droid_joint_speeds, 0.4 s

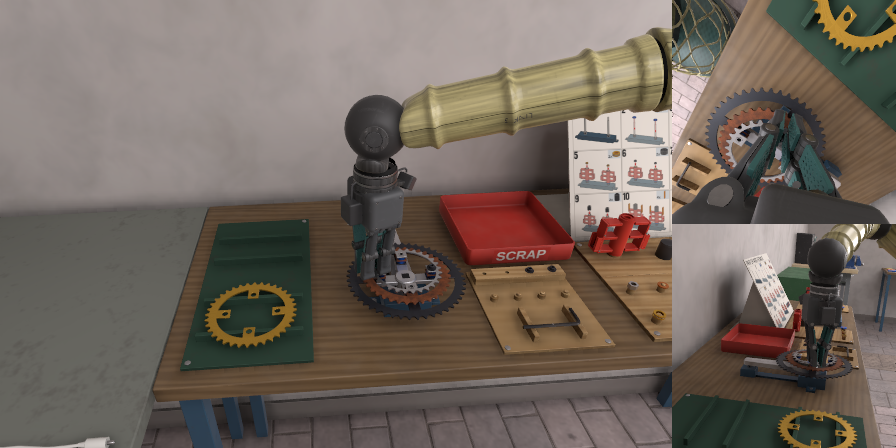R joints 129 22 63 102 124 76 146, 681 30 95, 0 0 -100, 98 18 0, 8. Torso joints 432. Camera 119 229 558, 81 -20 -55, -25 -97 -2

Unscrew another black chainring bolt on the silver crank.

[-0.20, 0.14, 0.28, 0.08, -0.20, 0.18, -1.65, 1.00, -0.002]
